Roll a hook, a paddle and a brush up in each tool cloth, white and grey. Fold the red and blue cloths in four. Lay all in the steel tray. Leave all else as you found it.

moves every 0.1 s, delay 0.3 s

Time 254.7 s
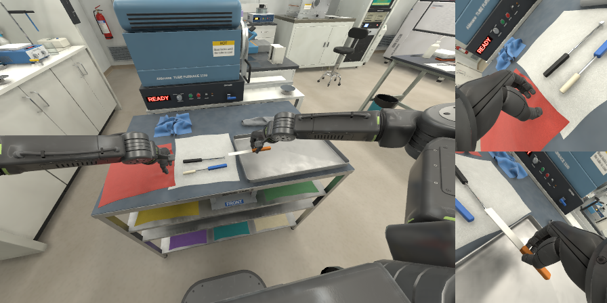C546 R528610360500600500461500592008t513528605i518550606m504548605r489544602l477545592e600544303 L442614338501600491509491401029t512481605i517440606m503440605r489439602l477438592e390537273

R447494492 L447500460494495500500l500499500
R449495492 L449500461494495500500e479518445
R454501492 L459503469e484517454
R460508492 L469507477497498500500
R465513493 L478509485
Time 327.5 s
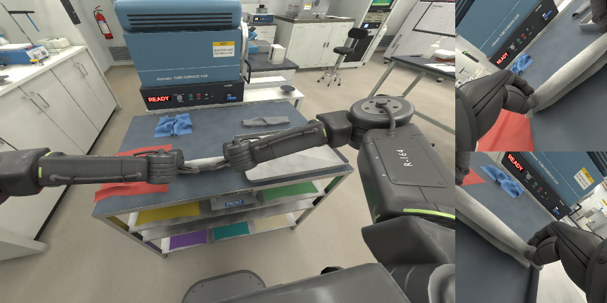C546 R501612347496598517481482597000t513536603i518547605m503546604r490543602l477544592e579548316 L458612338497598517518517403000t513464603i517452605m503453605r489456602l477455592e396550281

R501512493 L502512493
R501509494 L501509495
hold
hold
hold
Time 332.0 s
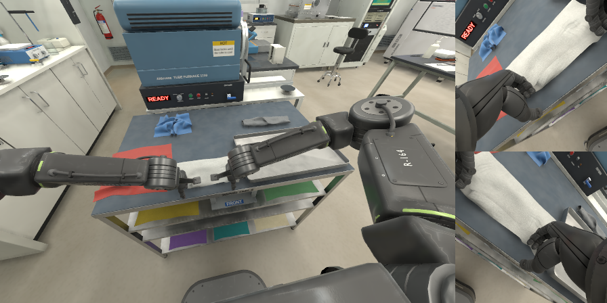C546 R505621327503598481481519596031t512518604i518562606m503561605r489561602l477563592e579548316 L462621319503598481517481403031t512482604i518438605m503439605r489439602l477438592e396547281

R500494497500499500500e499490500 L499495496500500500500e500492499
R500488497501499500500t500495500i499502500m500505500r500504500l500504500e499486499 L499490496501500500500t500504500i499501499m500495500r500495500l500495500e501487499
R500483498502500500500i499504500e499485499 L499484498502500500500i499498499
R501482504504500501500t500496500i500506500m500504500r500504500l500504500e501487498 L498482503503500501500t500504500i500493500m500496500r500497500l500497499
R501484513505500501500t500495500i501507500m500504500r500505500l500505500 L493484512505500501500t500505500i501491500m500496500r500496500l500496499
R500487522506500501500 L488486520506500501500
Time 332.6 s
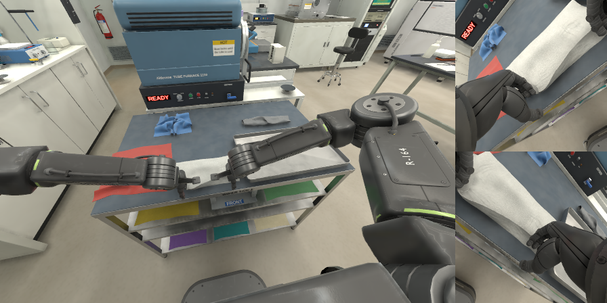C546 R505620326504598481481519596033t512516604i518560605m503563605r489564602l477565592e579545316 L462620318504598481517481403033t513484604i517441605m503437605r489436602l477434592e396545281

R500489528506500501500t501494500i500507500m500506500r500506500l501504500 L484488525506500501500t500506500i500492500m500494500r500494500l500496501
R499489530506500501500t501497500i500504500m500503500r500503500l500503500 L483489526506500501500t500504500i500496500m500497500r500497500l500497500
R500489531507500501500t500493500i500507500m500507500r500507500l500504499 L482489527507500501500t500507500i500493500m500493500r500493500l500494499
R500489531507500501500t500496500i500503500m500503500r500503500l500503499 L483489527507500501500t500503500i500497500m500497500r500497500l500497499
R500489531507500502500t500492500i500508500m500508500r500508500l500507497 L483489528507500502500t500508500i500493500m500492500r500492500l500493498
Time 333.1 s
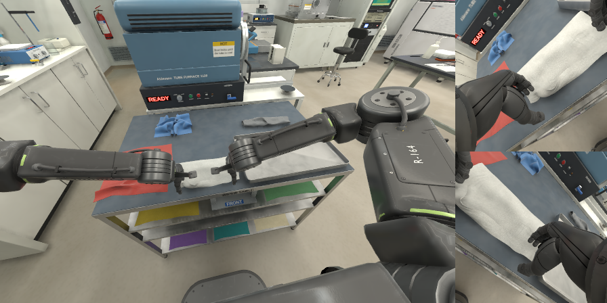C546 R505616330503599486481514597046t512510604i518569605m503569605r489570602l477572592e580543315 L460616322503599486517486403046t512490604i518431605m503431605r489431602l477429591e395542279

R500490526506500502500 L485491523506500502500i500494500l499494498
L490494515504500501500
hold
R500498502 Ll500499500
hold
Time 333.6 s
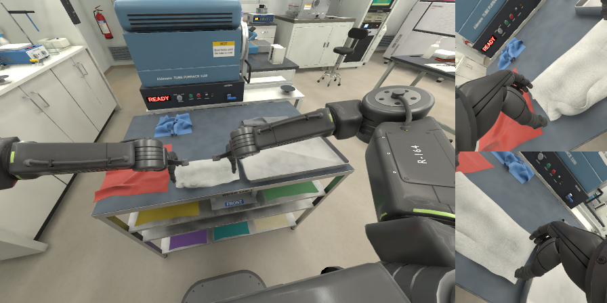C546 R505611344501600495480505598067t513500605i518580606m503579605r489580602l477580589e581542315 L453611333501600495517495402067t512500605i518421605m503421605r489420603l477421590e393542277

hold
hold
R500504507502499495500e488498504 L500504507501499500500
R499508514504498491500e479498507 L500508515502499500500
R498512521506497487500 L499512522503498501500
R497513523506497486500 L499514523
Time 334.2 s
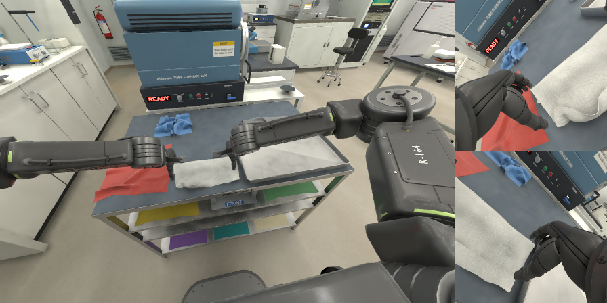C546 R505610346500600497480503598070t513498604i518581606m503581605r489581602l477582589e581542314 L451611336501600497517497402070t512502604i518419605m503419605r489419603l477419590e393542276

R498514518505498489500 L499514518503499501500e508507509
R499513511 L499514511e508507508
R500513505502499497500 L499513505
R500513502 L500512503
R500512501 L500512501
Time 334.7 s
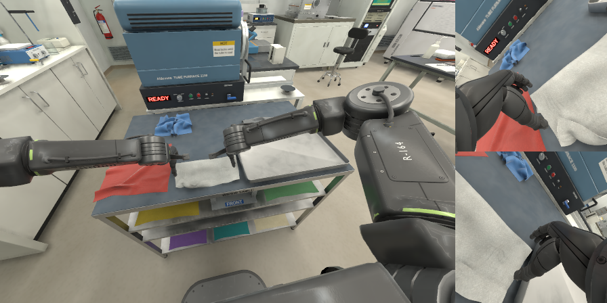C546 R504614352513599502478501598070t513498604i518581606m503581605r489581602l477582589e573541317 L451614342500600499519499402070t512502604i518419605m503419605r489419603l477420590e396544280

R500511500 L500511500
R500510500 L500510500
R500509499 L500508499
L500506499
hold
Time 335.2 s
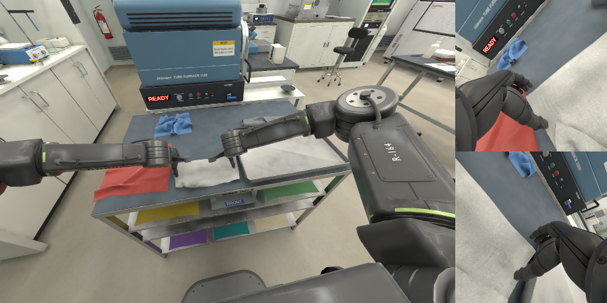C546 R504619355517598504477500597070t513498604i518581606m503581605r489581602l477582589e571544318 L451619344500600500519500402070t512502604i518419605m503419605r489419603l477420590e397546281

hold
Rt500503500i500498500m500497500r500498500l500498501 Lt500497500i500503500m500503500r500502500l500501500
Rt500504500i500499500m500499500r500497500 Lt500495501m500501500r500506500l500504502
Rt500509501i500497500m500498500 Lt500498500m500502500r500501500l500501500
Rt500501500i500501500 Lt500497500i500502500r500504500l500502501
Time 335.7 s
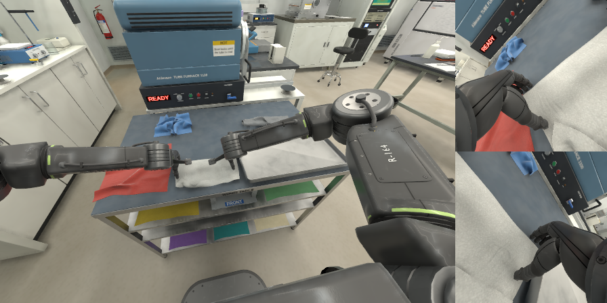C546 R504621355517598504477500597070t513498604i518581606m503581605r489581602l477582589e571546318 L450622344500600500519500402070t512502604i518419605m503419605r489419603l477420590e397548281

Rt500501500i500499500m500497500r500498500l500497501 Lt500500499i500503500m500503500r500501500l499500500
Rm500499500r500495500l500496502 Lt500499500m500501500r500505500l500503501
Rt500505500i500497500m500499500 Lt500493500i500505500m500503500r500505500l500505501
Rt500500499i500497500m500498500r500499500l500499500 Lt500499500i500501500m500502500r500499500l500498499
Rt500503500i500499500r500498500l500497501 Lt500498500i500502500m500502500r500500499l499498499
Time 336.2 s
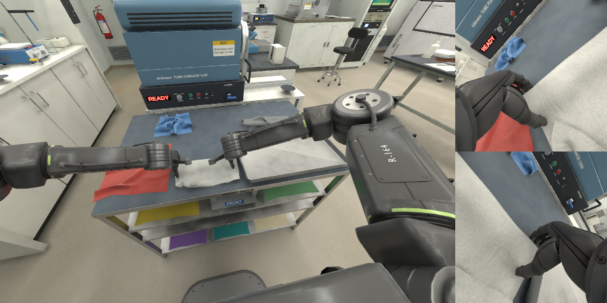C546 R504621355517598504477500597063t513503605i518579606m503578605r489578602l477579590e571546318 L450622344500600500519500402062t512498605i518423605m503422605r489424603l477423591e397548281

Rt500501500i500499500m500498500r500499500l500499500 Lt500498500i500502500r500503500l499500499
Ri500501500m500499500r500497500l500499500 Lt500492500i500505500m500502500r500506500l499502499
Rt500506500i500497500m500499500r500497500l500499499 Lt500499500i500501500m500501500r500501500l499498499
Rt500501500i500499500m500498500r500498500l500502499 Lt500499500i500501500m500503500r501500500
Rt500501500i500496500m500495500r500499500l499501499 Lt500498500i500502500m500501500r500502500l500501499
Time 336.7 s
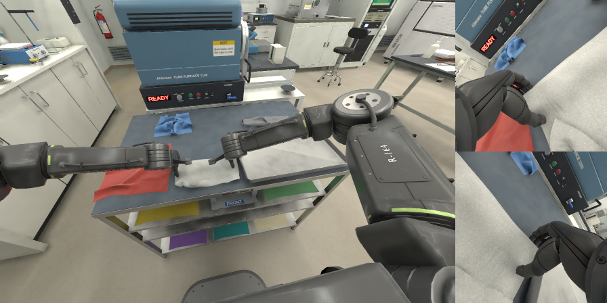C546 R504621355517598504477500597057t513506604i518576606m503575605r489574602l477574592e571546318 L450622344500600500519500402057t512495605i518427605m503425605r489426602l478428593e397548281

Ri500496500l499502499 Lt501493500i500504500m500502500r500504500l500504500
Rl499502499 Lt501488499i500507500m500502500r500504500l500504500
Rt500503500i500500499r500496500l499500499 Lm500503500r500503500l500503500
Rt500509500i500498500m500498500l499499498 Li500505500m500504500r500504500l500504500
Rt500513499i500495500m500497500r500496500 Lt500498500r500505500l500504500
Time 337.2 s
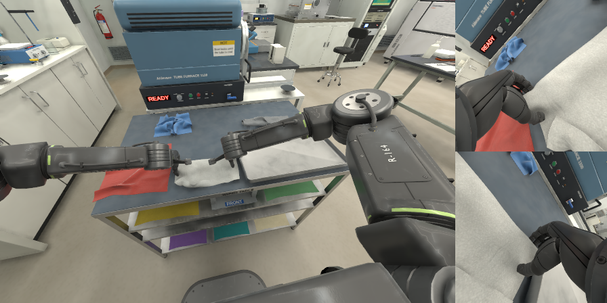C546 R504621355517598504477500597050t513509605i518572606m503571605r489571602l478569593e571546318 L450622344500600500519500402047t513489605i518431605m503427605r489432602l477430592e397548281

Rt501512498i500494500m500496499r500497500l500499498 Lt499502500i500501500r500502500l500502500
Rt500509498i500494499m500495499r500495500l500497499 Lt499506501i500497500m500501500r500498500l500498500
Rt500503500i500496500m500495500r500494500l500495500 Lt499508501i500496500r500495500l500495500
Rt500499500i500498500l500495500
Rt500498501r500496500 Li500498500
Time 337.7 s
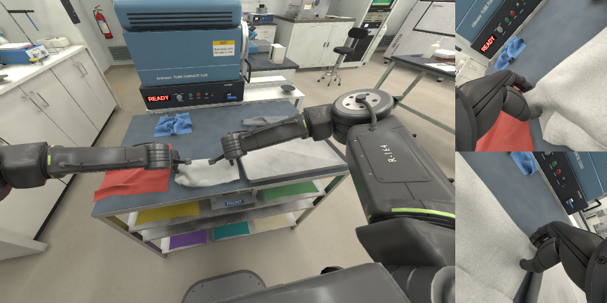C546 R504621355517598504477500597034t513520604i518567605m503567605r490566602l477567592e571546318 L450622344500600500519500402033t513480604i518437605m503432605r490437602l477436592e397548281

Rm500498500l500497500 Lt500499500i500502500m500503500r500502500l500502500
Rt500497501m500499500r500499500l500500501 Lt501494499m500501500r500506500l500506500
Rt500495500m500501500r500504500l500503500 Lt500498500m500502500r500502500l500502500
Rt500493500i500501500m500503500r500506500l500506500
hold
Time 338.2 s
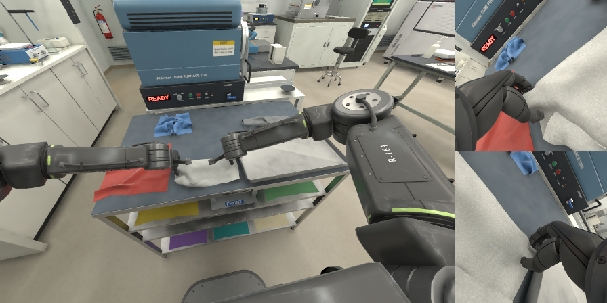C546 R504621355517598504477500597028t513522604i518563605m503562605r490559602l477561592e571546318 L450622344500600500519500402042t512488605i518434605m503433605r490433602l477431592e397548281

Lt500501500m500501500
Rt500501500i500498500m500498500r500498500l500498500 Lt500498500i500503500m500503500r500502500l500502500
Rt500504500i500499500m500499500r500495500l500495500 Lt500496500i500502500m500501500r500506500l500506500
Rt500508499i500497500m500498500r500495500l500495500 Lt501491498i500504499m500502499
Rt500512498i500495499m500498499r500496500 Lt501487497i500507499m500504499r500505500l500505500
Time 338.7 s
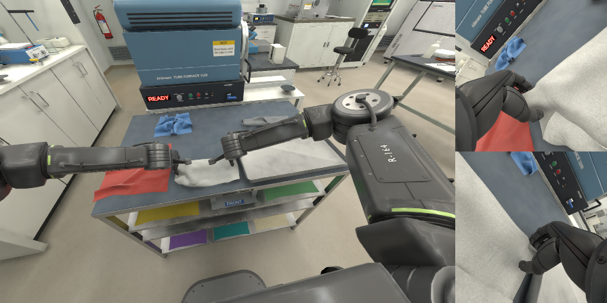C546 R504621355517598504477500597037t513515604i518564605m503564605r490565602l477566592e571546318 L450622344500600500519500402038t512486605i518436605m503435605r490435602l477434592e397548281

Rt501511498i500494499m500497499l500497500 Lr500503500
Rm500497500r500498500 Lt500493499m500503500l500502500
Rt500504499i500496500m500497500r500497500l500497500 Lt500495499i500504499m500503500r500503500l500503500
Rt500503500i500496500m500497500r500497500l500497500 Lt500495500i500504500m500503500l500503500
Rt500503500m500497500r500497500l500497500 Li500504500m500503500r500503500l500503500
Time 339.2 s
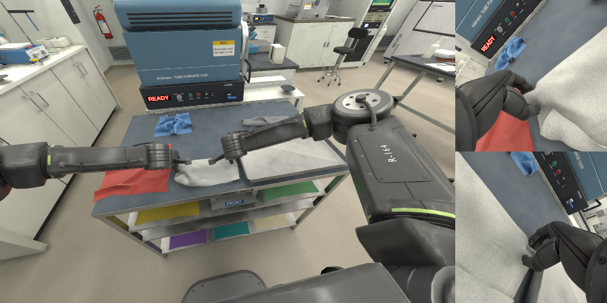C546 R504621355517598504477500597019t513528602i518559604m503561604r490559602l477560592e571546318 L450621344500600500519500402020t514474602i518443605m503440604r490443602l477441592e397548281

Rt500503500i500497500m500497500 Lt500496499i500504500r500503500l500503500
Rt500503500i500496500m500497500r500497500l500497500 Lt500495499i500505499m500503500r500503500l500503500
Rt500503499i500496499r500497500l500497500 Lt500495499i500505499m500503500r500503500l500503500
Rt500504499i500496499m500497500r500497500l500497500 Lt500495499
Ri500496499m500497500r500497500l500497500 Lt500495499i500505499m500502500r500502500l500502500
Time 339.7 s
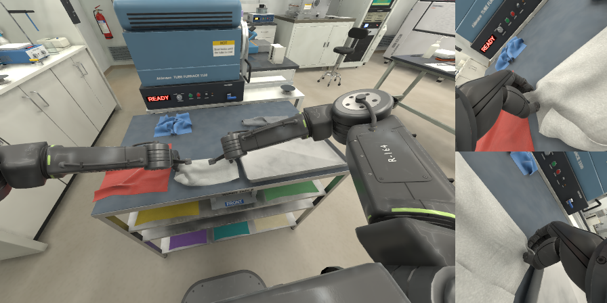C546 R504621355517599504477500597011t514532602i518555605m503556604r490555602l477556592e571546318 L450621345500600500519500402013t514470603i518446605m503444605r490447602l477445592e397548282

Lm500502500r500502500l500502500
Lt499495499i500505499r500502500
Rt500503499i500496499m500498499r500499500l500499500 Li500505499m500503500r500502500l500502500
Lt499495498i499506498m500503499r500502500
Rm500498500 Lt500495498l500502500
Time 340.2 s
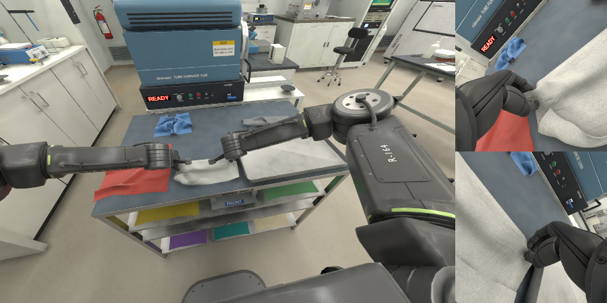C546 R504621355517598504477500597006t513535602i518552604m503553605r490550602l477552592e571546318 L450621345500600500519501402007t514467603i518448605m503447605r490450602l477449592e397548282

Rr500499500 Lt500495498
R500500499l500499500 Li500505499r500501500
Rt501502500i499497500m500499500
Rr500499500
Rm500499500l500499500
Rt501503500i500496499m500498500r500498500
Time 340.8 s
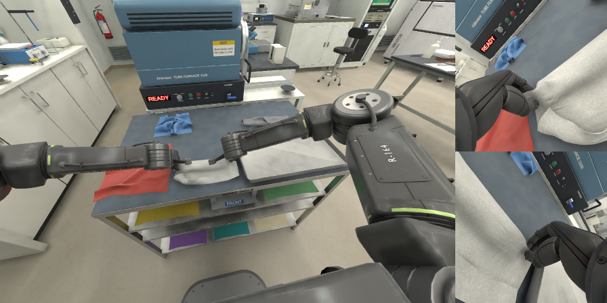C546 R504621355517599504477500597002t513536601i518551604m503551604r490549602l476551592e571546318 L450621345500600500519500402005t514466602i517449604m503449604r490453602l477451592e397548281

Rl500498500
Rt501504499i500495499m500498499
Rm500497499r500499500
Rt500504498r500499500l501499500
Ri500495498
Rr500499500l500499500 Lm500502500
Rt501504499
hold
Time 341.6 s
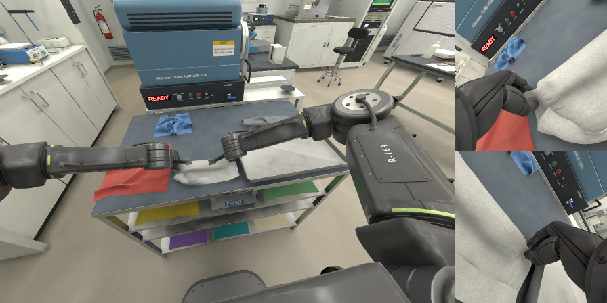C546 R504621355517599504477500597000t513537602i517550605m503549604r490546602l477548592e571546318 L450621345500600500519501402004t514466602i517449605m503449604r490453602l477451592e397548281

R500498499 L500498499
R500495500 L500495499t500495499m500502499l500501500
R500492500i500495499 L500493500
R500490500e500491499 L500491500i500505498m500502499r500501500
R500489500 L501490500t500495498i500506498m500502499
R500489500t500505498i499494498m500498500r500499500l500499500 L501489500
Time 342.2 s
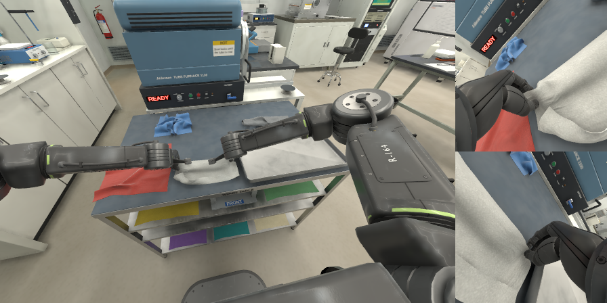C546 R504621355517598504477500597000t513537602i518550605m503548604r490545602l477547592e571545318 L450621344500600500519500402003t514465602i517450605m503449605r490453602l477452592e397547281

R500488502501500501500 L500488502i500505499
R500487504502500502500 L499486504502500500500
R500485506502500504500 L499485506503500500500
R499484507503500505500 L499484507504500501500m500502500l500501500e501492500
R499483507503500505500 L499484507504500501500r500501500e501491500
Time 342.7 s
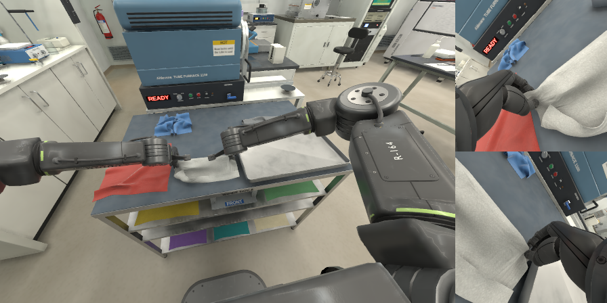C546 R504617355517599504477499597000t513537602i517549605m503548605r490545602l476546592e571542318 L451617345500600500519500402002t514465602i518451605m503450604r490454602l477452592e397545281

R499483507504500505500 L499484507505500501500
R500486506503500504500 L499486506t500494498i500505498
R500491504502500503500
hold
hold
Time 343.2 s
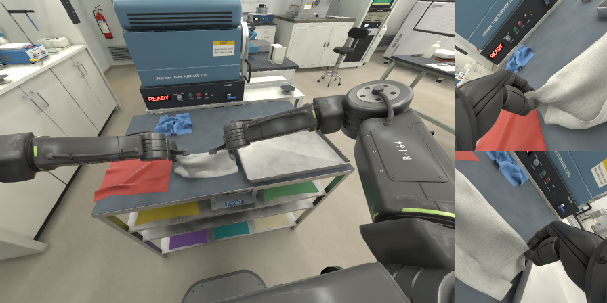C546 R503612358511599508477495597000t513537602i517549605m503547605r490544602l476546592e573541317 L450612348499600505519505402001t514465602i518451605m503451604r490455602l477453592e397543280

hold
hold
hold
hold
R500494503501500501500 L499494503501500500500
R499489507502500502500 L498488507502500500500
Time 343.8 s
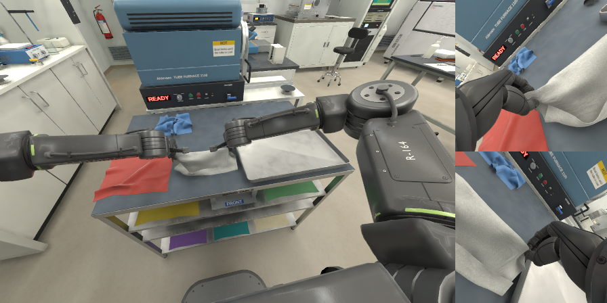C546 R503610359509599509477493597000t513537602i517549605m503547605r490544602l476546592e575540317 L450610349499600507519507402001t514465602i518451605m503451605r490455602l477453592e397542280

R498484510502500503500 L498483511503500501500
R498481512503500503500 L498482512503500501500
R498480512503499503500 L498481513504500501500
R498480513503499503500 L498481513
R498481513503500503500 L497480513504500500500
R498481513503500503500 L497481513504500501500
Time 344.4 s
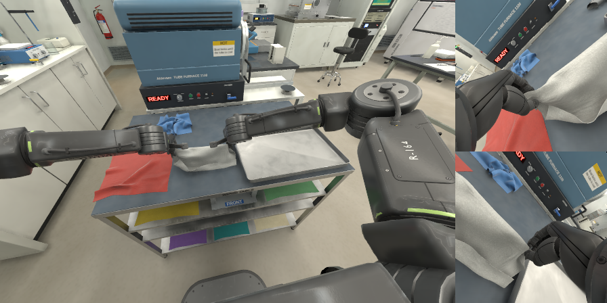C546 R503606362506599511478491597000t513537602i517549605m503547605r490544602l476546592e575540316 L449606352498600509519509402001t514465602i518451605m503451605r490455602l477453592e397541280

R497481516503500504500 L497481515504500501500e506491503
R497482519503500504500 L496482518
R496482521503499503500e494495501 L496482521503500501500
R496482522503499503500e493494501 L495483522503500501500
R496482522503499503500 L496482523504500500500
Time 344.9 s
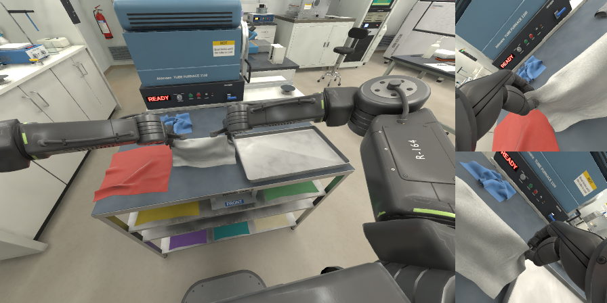C546 R502599368502599515478486596000t513537602i517549605m503547605r490544602l476546592e576538316 L448599357497599514519514403001t514465602i518451605m503451605r490455602l477453592e398539280

R496483522503500504500 L496482522504500500500
R496483522503500503500 L495482522504500500500
R496483522503500503500 L496483522504500501500
R497485520503500502500 L496486520504500501500
R497488517503500502500 L497489516
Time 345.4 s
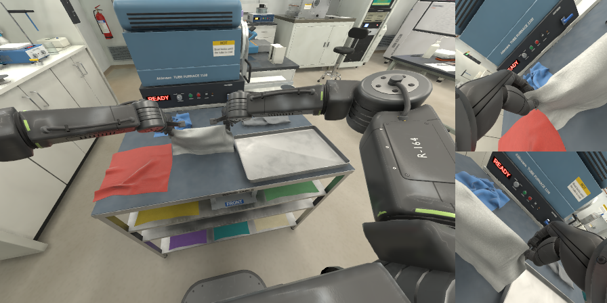C546 R500593375498598518477483596000t513537602i517549605m503547605r490544602l476546592e574536316 L447594365497599517519517403001t514465602i518451605m503451605r490455602l477453592e400536282

R498490514503500501500 L497491514503500501500
R498491512503500501500 L497491512
R497492512 L498491512503500500500
R498492511503500501500 L497492511
R498494508 L498494508
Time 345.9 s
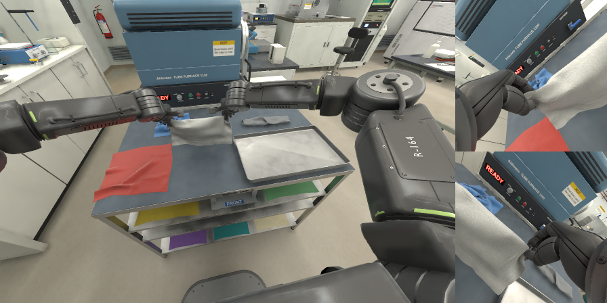C546 R499588384495598521478479595000t513537602i517549605m503547605r490544602l476546592e572536316 L445588373496598521519521404001t514465602i518451605m503451605r490455602l477453592e403536284

hold
R500498501
hold
hold
hold
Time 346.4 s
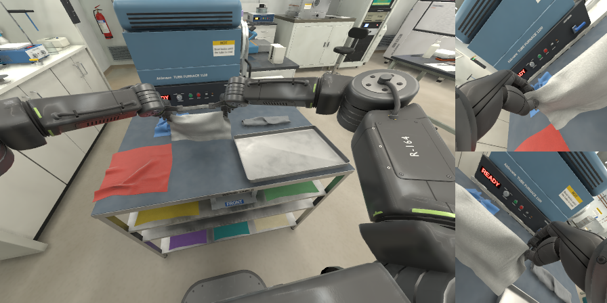C546 R498585388494597524478475594000t513537602i517549605m503547605r490544602l476546592e570536317 L444586378496597523519524405001t514465602i518451605m503451605r490455602l477453592e404536285

hold
hold
hold
hold
hold
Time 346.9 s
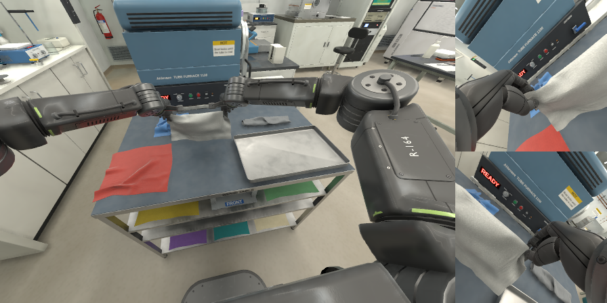C546 R498585389494597524478475594000t513537602i517549605m503547605r490544602l476546592e570536317 L444586378496597524519524405001t514465602i518451605m503451605r490455602l477453592e404536285

hold
hold
R500501504503500501500 L500503504504500501500
R499504509506500501500 L499507509507500502500
R498506514509500502500e494508503 L499511514509500502500e506510507
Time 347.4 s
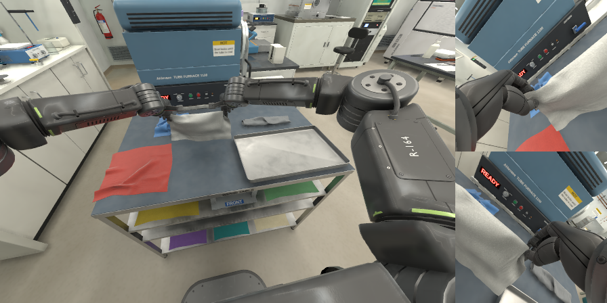C546 R498585389494597524478475594000t513537602i517549605m503547605r490544602l476546592e570536317 L444586378496597524519524405001t514465602i518451605m503451605r490455602l477453592e404536285

R498507516510500502500 L498513516510500502500
R498507516511500503500 L498513516511500502500
R498507515510500503500 L498514515511500502500
R498508511509500502500 L498515511509500502500
R499510507507500502500 L500515506507500501500
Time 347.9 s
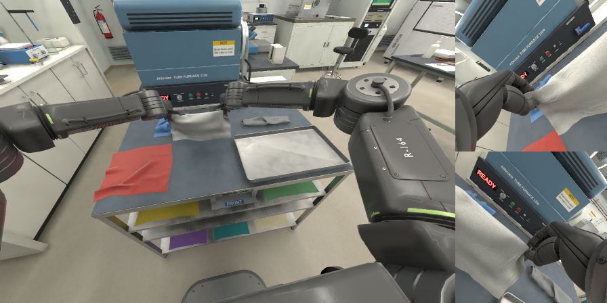C546 R497587393493595531479468592000t513537602i517549605m503547605r490544602l476546592e569538317 L444588382494595531518531407001t514465602i518451605m503451605r490455602l477453592e406538287

R499512503506500501500 L500516503506500501500
R500513500505500501500 L500516500505500501500
R500513500505500501500 L500516500505500501500
R500513499505500501500 L500516499505500501500
R501510495 L500512495
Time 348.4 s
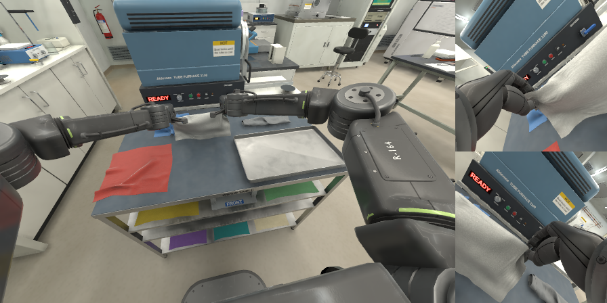C546 R496591397490591541480458588000t513537602i517549605m503547605r490544602l476546592e568543318 L443594387492591541517542411001t514465602i518451605m503451605r490455602l477453592e407545288

R502507490 L501508490e498504499
R503504486e505501499 L502504486
R503502484 L503503484
R504502484 L503502484
R503502484 L503503484
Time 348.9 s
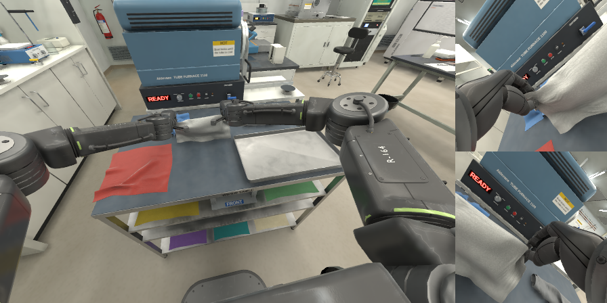C546 R496595397489588546480453586000t513537602i517549605m503547605r490544602l476546592e569547319 L443600386491588546517547413001t514465602i518451605m503451605r490455602l477453592e406549288

R503503484 L503503484
R504503483 L503503483
R504503483 L503502483
R503502483 L503502483
R503503484499500500500 L504503484499500500500
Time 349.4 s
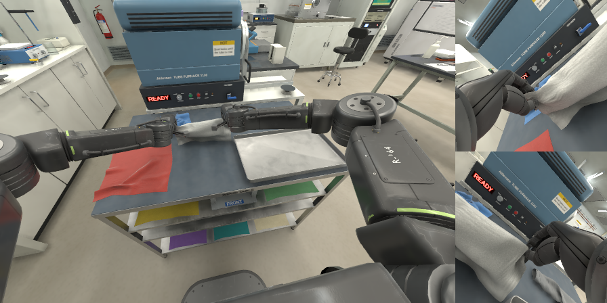C546 R497596391489588546480453586000t513537602i517549605m503547605r490544602l476546592e572547318 L444601381491588546517547414001t514465602i518451605m503451605r490455602l477453592e403549287

R503505485498500500500 L503505484498500500500
R503506485 L503505485
R503506484497500499500e503500499 L503506485497500499500
R503506484497500499500e503499499 L503505485
R503506485497500499500e502497499 L503505485497500499500
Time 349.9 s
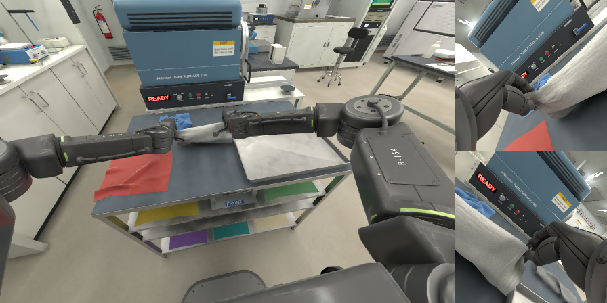C546 R499598386489588546480453586000t513537602i517549605m503547605r490544602l476546592e576548317 L445602375491588546517547413001t514465602i518451605m503451605r490455602l477453592e401549285

R503506485 L503505485497500499500
R503507485497500500500 L503506485497500500500
R503506485 L503506485497500500500
R503506485497500499500 L503506485497500500500e499498499
R503507485497500499500 L503506485497500499500
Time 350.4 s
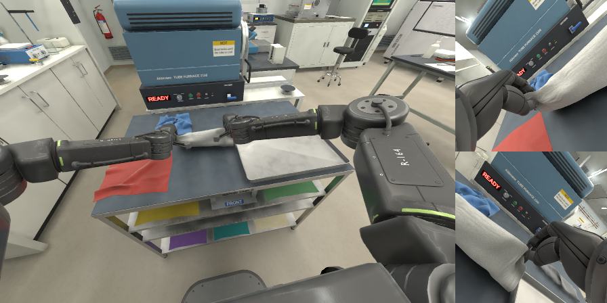C546 R500600381490590543480456587000t513537602i517549605m503547605r490544602l476546592e577548316 L446605370492590543517544412001t514465602i518451605m503451605r490455602l477453592e399550283

R503507485496500499500 L503506485496500499500
R503508485495500499500 L502506485496500499500
R503508485495500499500 L503506485495500499500
R503508485495500499500 L503506485495500499500
R503508486495500499500 L503506486495500499500
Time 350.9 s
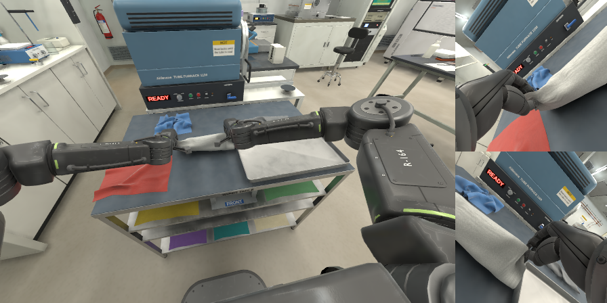C546 R501603375491592539480460589000t513537602i517549605m503547605r490544602l476546592e579548316 L447607364492592539518540410001t514465602i518451605m503451605r490455602l477453592e398549282

R503508486495500499500 L503506486495500499500
R503508486495500498500 L502506486495500499500
R503508487495500498500 L502506487495500499500
R502508488494500498500 L502507488494500499500
R502509490494500499500e497498501 L502507490494500499500
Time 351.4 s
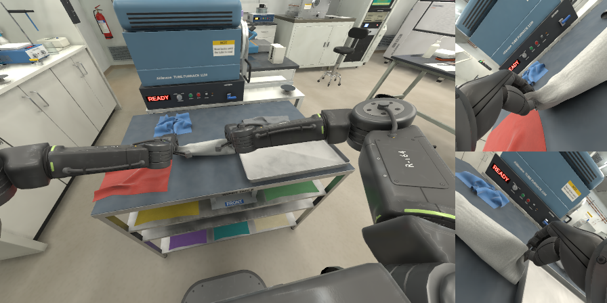C546 R502607369492594533479466592000t513537602i517549605m503547605r490544602l476546592e581549315 L448610359494594533518534408001t514465602i518451605m503451605r490455602l477453592e397550281

R502509491493500499500 L502507491493500499500
R502509491494500499500 L502506491493500499500
R502508491494500498500 L502506491494500499500
R501506493 L501504493496500499500
R500503495497500499500
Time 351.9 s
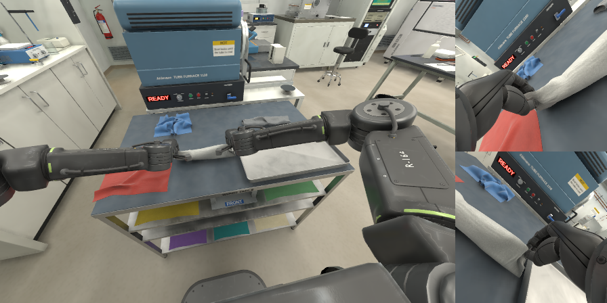C546 R503610365494596526479473594000t513537602i517549605m503547605r490544602l476546592e581549315 L449613355495596526519527405001t514465602i518451605m503451605r490455602l477453592e396550281

hold
hold
hold
hold
hold
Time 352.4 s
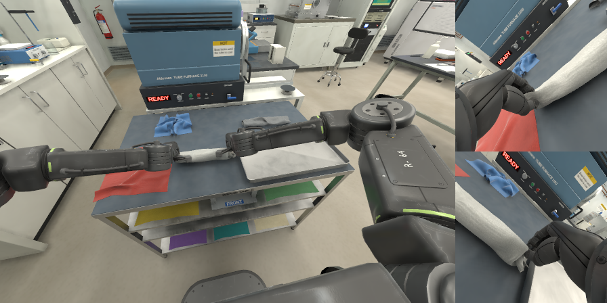C546 R503613363495598520478479595000t513537602i517549605m503547605r490544602l476546592e580549315 L449615353496598521519521404001t514465602i518451605m503451605r490455602l477453592e396550281

R499502503496499497500 L499501501495500499500
R498504505491499495500 L499502503490500498500
R496506508487499492500 L498503506485500497500e510490508
R495506509485499491500 L498503506483500497500
R495506509485499491500 L497503507483500497500
R495506508484499491500 L497502506483500497500
